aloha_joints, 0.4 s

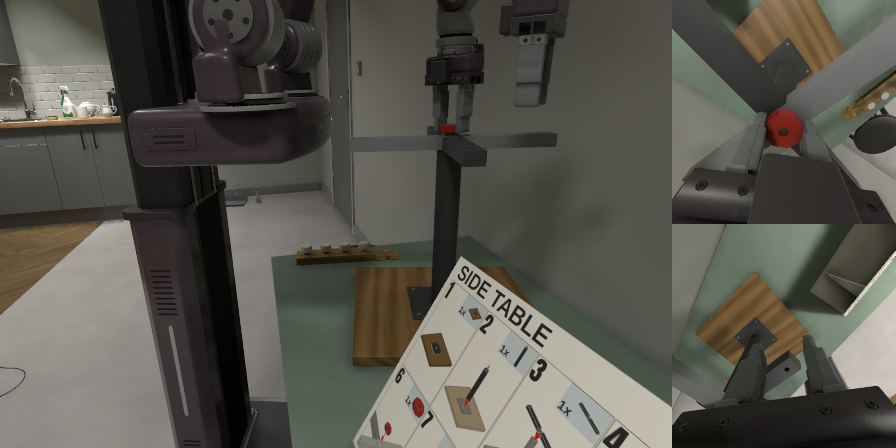R joints -2 12 24 94 0 51 -148, 445 -174 455, -1 0 -100, -50 -87 0, 43. L joints -24 12 27 104 0 37 -114, 381 42 399, 0 0 -100, -66 75 0, 40. Torso joints 759. Base. Camera 231 -772 478, -9 94 -32, 100 8 -4
[-0.427, 0.211, 0.472, 1.815, 0.003, 0.639, -1.996, 0.43, -0.037, 0.211, 0.416, 1.636, 0.006, 0.885, -2.589, 0.45, 0.759, 0.000, 0.000, 0.000]

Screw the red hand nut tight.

[-0.428, 0.206, 0.474, 1.820, 0.002, 0.630, -2.003, 0.60, -0.037, 0.212, 0.416, 1.635, 0.006, 0.886, -2.589, 0.45, 0.759, 0.000, 0.000, 0.000]
